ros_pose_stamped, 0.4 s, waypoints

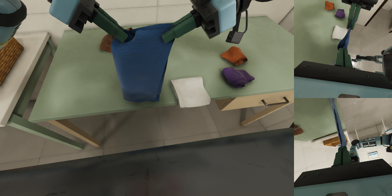R 456 -96 1117, 4 85 -52, -100 8 5, 2. L 468 12 1122, 0 -69 -73, -100 0 0, 2. Base. Head -8 58. Camera 187 -10 1282, 52 -7 -85, -14 -99 0
right_pose: {position: {x: 0.4558, y: -0.0963, z: 1.1169}, orientation: {x: -0.582, y: 0.648, z: 0.350, w: 0.344}}
right_gripper: {position: 0.0022}
left_pose: {position: {x: 0.4677, y: 0.0117, z: 1.1217}, orientation: {x: 0.657, y: -0.657, z: 0.260, w: 0.264}}
left_gripper: {position: 0.0020}
base: {forward: 0.0000, left: 0.0000, turn_left: 0.000}
head: {pan: -0.140, tilt: 1.014}

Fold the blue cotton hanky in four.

right_pose: {position: {x: 0.4396, y: -0.1049, z: 1.1195}, orientation: {x: -0.630, y: 0.624, z: 0.320, w: 0.333}}
right_gripper: {position: 0.0000}
left_pose: {position: {x: 0.4367, y: 0.0068, z: 1.1241}, orientation: {x: 0.657, y: -0.650, z: 0.269, w: 0.272}}
left_gripper: {position: 0.0000}
head: {pan: -0.139, tilt: 1.012}
